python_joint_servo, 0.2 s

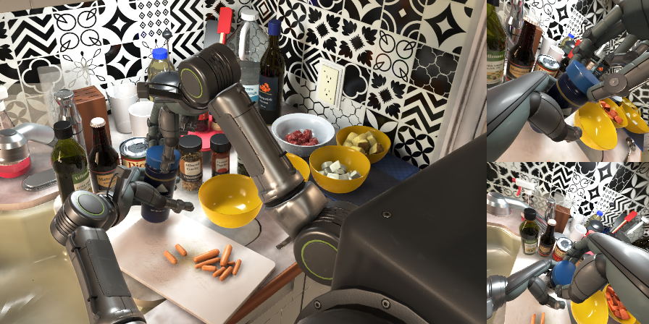R joints 44 -13 96 -19 -100 34, 733 -41 188, 6 21 -98, 94 -35 -1, 55, tips 19 17 148, 29 89 149, 8 91 149, -12 51 67, -26 50 60. L joints 36 -2 68 57 -63 12, 726 -66 84, -24 -86 -46, -97 25 4, 71, tips 18 -9 148, 25 -98 149, 5 -98 149, -15 -98 145, -33 -102 130. Torso joints 863. Camera 1 367 759, 63 -52 -58, -63 -78 2
right.servo_j([0.770, -0.226, 1.673, -0.335, -1.752, 0.588])
right.gripper.move(0.055)
right.move_thumb(0.019, 0.017, 0.148)
right.move_index(0.029, 0.089, 0.149)
right.move_middle(0.008, 0.091, 0.149)
right.move_ring(-0.012, 0.051, 0.067)
right.move_little(-0.026, 0.050, 0.060)
left.servo_j([0.625, -0.040, 1.189, 1.002, -1.095, 0.217])
left.gripper.move(0.071)
left.move_thumb(0.018, -0.009, 0.148)
left.move_index(0.025, -0.098, 0.149)
left.move_middle(0.005, -0.098, 0.149)
left.move_ring(-0.015, -0.098, 0.145)
left.move_little(-0.033, -0.102, 0.130)
torso.move(0.863)

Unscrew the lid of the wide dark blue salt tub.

right.servo_j([0.770, -0.226, 1.674, -0.335, -1.753, 0.588])
right.gripper.move(0.040)
right.move_thumb(0.022, 0.056, 0.138)
right.move_index(0.026, 0.069, 0.145)
right.move_middle(0.007, 0.072, 0.143)
left.gripper.move(0.064)
left.move_thumb(0.018, -0.012, 0.148)
left.move_index(0.025, -0.093, 0.149)
left.move_middle(0.005, -0.093, 0.149)
left.move_ring(-0.015, -0.093, 0.145)
left.move_little(-0.032, -0.107, 0.130)
